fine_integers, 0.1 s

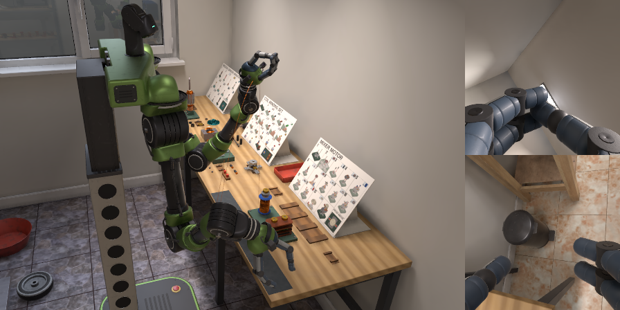R 309 -648 276, 37 -44 -82, -93 -21 -30, 55, tips 0 -37 146, 12 36 147, -12 36 147. L 451 -192 765, 30 -68 67, -59 42 69, 0, tips 0 -2 142, 12 -4 145, -12 -4 145. Base. Camera -110 -1357 1074, 31 83 -47, 94 -34 3
30929,-64813,27597,21949,-19117,9059,5508,0,-3667,14566,1151,3552,14697,-1152,3551,14666,45084,-19231,76545,8587,94,7475,0,0,-183,14248,1152,-407,14523,-1152,-412,14508,0,0,0

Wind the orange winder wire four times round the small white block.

30926,-64816,27593,21951,-19122,9066,5495,0,-3709,14595,1151,3520,14694,-1151,3542,14673,45158,-19064,78262,8656,91,7526,0,0,-479,13999,1152,42,14324,-1151,37,14310,3,4,0
